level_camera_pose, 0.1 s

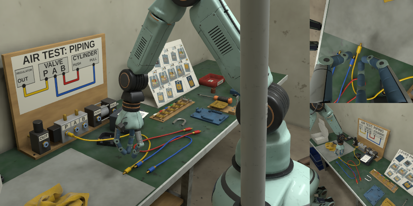R -84 598 963, -8 99 -15, -72 4 69, 18, tips 0 -34 147, 8 4 147, -7 4 147. Base. Camera 676, 1 40 92, 100 -2 0
R479649491492599485428504569018t500500500i500500500m500500500 B500500500

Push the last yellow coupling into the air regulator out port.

R479656491491599486428503569017t500501499
